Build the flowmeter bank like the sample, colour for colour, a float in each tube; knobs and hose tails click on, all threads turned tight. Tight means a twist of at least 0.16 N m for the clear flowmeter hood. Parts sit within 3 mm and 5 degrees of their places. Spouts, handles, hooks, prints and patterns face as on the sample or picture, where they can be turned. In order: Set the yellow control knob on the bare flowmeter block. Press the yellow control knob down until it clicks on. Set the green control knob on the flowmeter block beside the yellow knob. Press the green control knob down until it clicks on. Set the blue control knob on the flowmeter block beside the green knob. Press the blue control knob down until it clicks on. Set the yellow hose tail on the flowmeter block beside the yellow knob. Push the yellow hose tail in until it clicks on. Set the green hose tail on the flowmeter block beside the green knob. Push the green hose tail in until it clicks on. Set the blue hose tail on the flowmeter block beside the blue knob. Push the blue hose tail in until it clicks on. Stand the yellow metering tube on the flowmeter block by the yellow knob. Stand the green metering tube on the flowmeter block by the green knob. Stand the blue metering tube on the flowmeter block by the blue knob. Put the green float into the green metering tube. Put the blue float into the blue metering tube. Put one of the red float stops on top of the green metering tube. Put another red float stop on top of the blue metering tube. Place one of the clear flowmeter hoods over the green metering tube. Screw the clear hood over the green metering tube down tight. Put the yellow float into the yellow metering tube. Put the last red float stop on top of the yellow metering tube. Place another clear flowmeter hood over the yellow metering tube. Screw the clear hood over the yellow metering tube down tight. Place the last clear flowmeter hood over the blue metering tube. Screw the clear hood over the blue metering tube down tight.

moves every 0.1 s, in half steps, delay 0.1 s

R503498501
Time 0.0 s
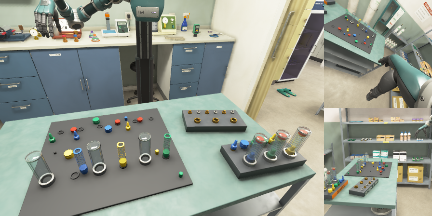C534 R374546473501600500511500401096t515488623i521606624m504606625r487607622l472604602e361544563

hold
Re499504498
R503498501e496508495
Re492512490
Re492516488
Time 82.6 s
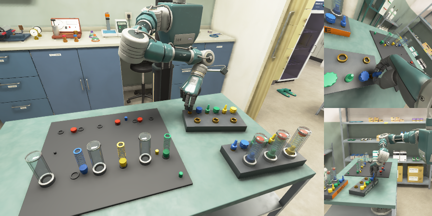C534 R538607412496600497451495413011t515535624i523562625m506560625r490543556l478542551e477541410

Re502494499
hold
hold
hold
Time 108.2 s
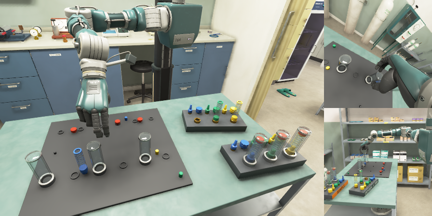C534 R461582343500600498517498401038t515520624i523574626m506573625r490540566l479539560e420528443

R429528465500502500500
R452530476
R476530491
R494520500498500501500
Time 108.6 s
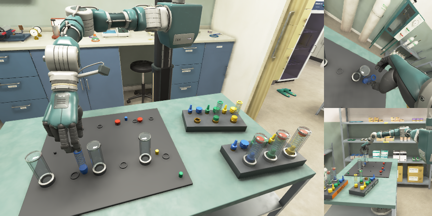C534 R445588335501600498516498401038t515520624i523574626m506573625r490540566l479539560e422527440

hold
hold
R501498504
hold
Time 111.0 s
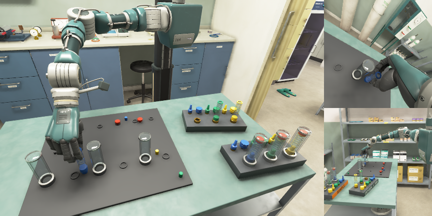C534 R444598335500600497516497401018t515528624i523560625m506561625r490540566l479539560e424529439

Rt500503499i500499499m500499499
Rt501512497i499496498m500496498r500500498l500500498
Rt502521494i499493497m500493496r500500497
Rt502522493i498491497m500491496r500500497l500500497
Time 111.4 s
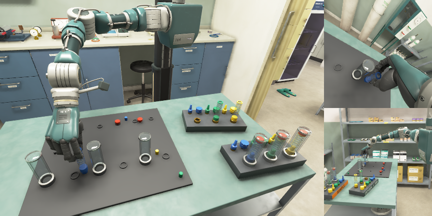C534 R444598335500600497516497401016t515529624i524558625m506559625r490540565l479540559e424529439

Ri498490496m500490495r500500497
R502496506r500500497l501500498
R502484506i498489496r500500497l501501498
R501468504i498490497r500500497l500501498
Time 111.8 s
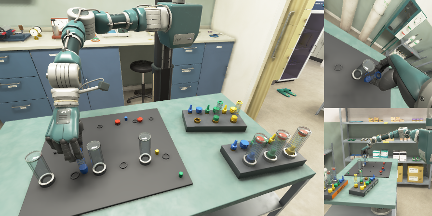C534 R444598335500600497516497401014t516530624i524558625m507559625r490540561l479540556e424529439

R501440504
R502416506r500501497l500500498
R507396508
R512392511l500501498
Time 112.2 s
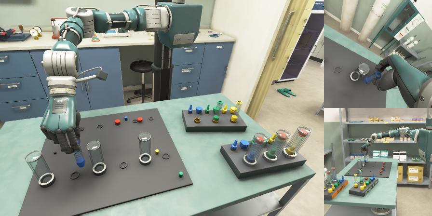C534 R444587335501600497516497401014t516530624i524558625m507559625r490541558l479541553e422528441

R522400516
R533412523500498500500r499501499l500501499
R550432534
R565450543500496500500
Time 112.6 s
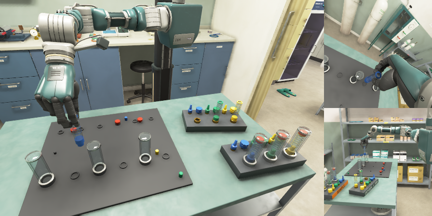C534 R449567337500600497516497401014t516530624i524558625m507559625r490541556l478542552e421525442

R581470551
R589484556502496499500
R593498561502496499500
R595506563500496500500
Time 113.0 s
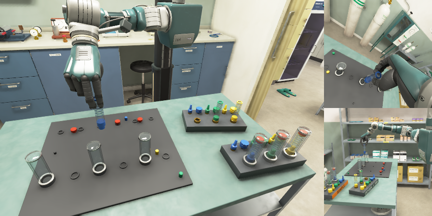C534 R464560347500600497519497402014t516530624i524558625m507559625r490542556l478542551e420526444

R595512561500496500500e504492499
R595516561500494500500e508488493
R595518561
R593522561502496499500
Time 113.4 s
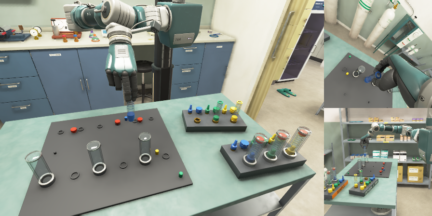C534 R484562359500600497522497402014t516530624i524558625m507559625r490542556l478542551e420524444

R594522559502496499500
R592522560499496498500
R592524560499496498500
R592526560502494499500e540482461
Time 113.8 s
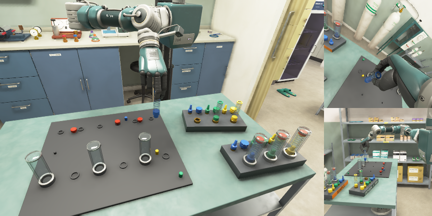C534 R503567371501600497524497403014t516530624i524558625m507559625r490542556l478542551e424522439

R594526559e547476457
R592528560500496500500e555476456
R592528560500496500500
R590528558500496500500
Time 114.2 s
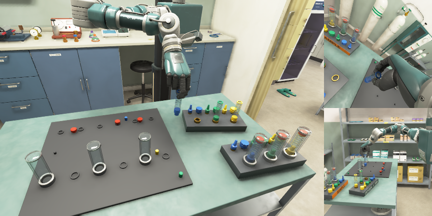C534 R522573382501600497527497404014t516530624i524558625m507559625r490542556l478542551e434518430

R586534555500496500500
R579538551499496498500
R558538540e559504469
R536538526502498499500e540504480
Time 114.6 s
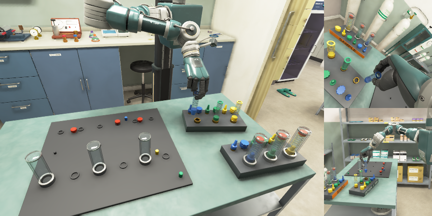C534 R540580393501600497530497405014t516530624i524558625m507559625r490542556l478542551e450516420

R515528514
R504518505
R501506502
hold
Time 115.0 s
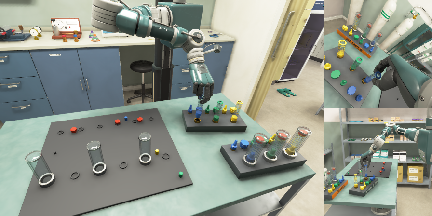C534 R544586396501600498531498405014t516530624i524558625m507559625r490542556l478542551e455517417

hold
R501498504498500501500
hold
hold
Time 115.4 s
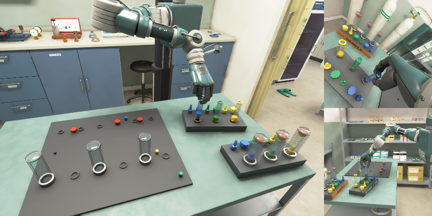C534 R544587396501600498531497405014t516530624i524558625m507559625r490542556l478542551e455518417

R501500502
hold
R500500500
R498500501
hold
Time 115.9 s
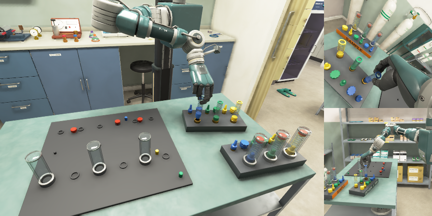C534 R544587396501600497531497405014t516530624i524558625m507559625r490542556l478542551e455518417

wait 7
R501498504
hold
hold
R501504504499500498500
R503508503501500497500
R501512504501500497500
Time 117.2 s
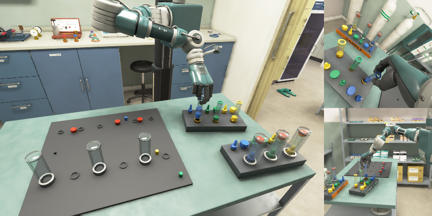C534 R544587396501600497531497405014t516530624i524558625m507559625r490542556l478542551e455518417

R501512502
R501514504
R501512504
R501514504
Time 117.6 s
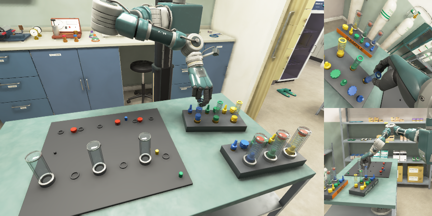C534 R544590396503600498531497405013t516530624i524558625m507559625r490542556l478542551e455520417

R499518503t503520493m499490496r500501500
R499520503
R499520504
hold
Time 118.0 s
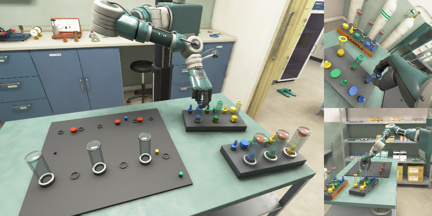C534 R544592396503600498531497405013t516531624i524558625m506559625r490542556l478542551e455521416

hold
R499506504t501515496i499492497m499493498
R499500504t500505499i500497499m500497499
R499498504t500499500i500501500m500501500
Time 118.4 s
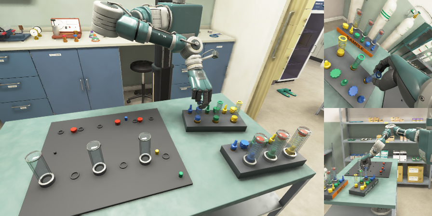C534 R544592396503600498531497405014t516531624i524558625m506559625r490543556l478542551e455521416

R499496504t500499500i499502500
R500484506t500499500i499502500m500502500
R501470504t500498500i500502500m500502500
R499454498t500495500i500507500m500507500r500499501l500499501e490476508
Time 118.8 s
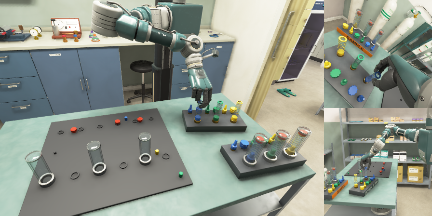C534 R544590396503600498531497405018t516528624i524561626m506562625r490543556l478542551e455521416

R496448489i500507500m500507500r500499504l500500503
R490458470t499498500m500505500l501498505
R480478448t499501500r500499507l500499503
R472502423498502501500r500499505l501498503
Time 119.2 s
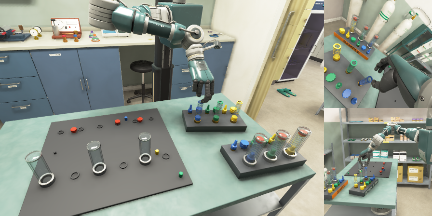C534 R543581392503600498531497405029t515524624i524568626m506569625r490541560l478540555e452516418

R466520406r500499504l501499503
R464532400r500500502e489514504
R462536401l500500502
R463540403498502501500r500500501
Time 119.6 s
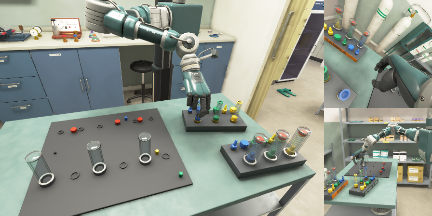C534 R535586372502600498530497405028t515525624i524568626m506569625r490540565l479539558e448519420

R463546405
R467546403
R468548405496500501500e528520484
R467550410e534522482
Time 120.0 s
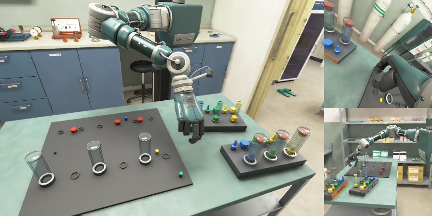C534 R528596351502600498529497404028t515525624i524568626m506569625r490540566l478539559e450523418

R470552417498502501500e537526483
R476554436e537532483
R486550460e530528488
R495538485
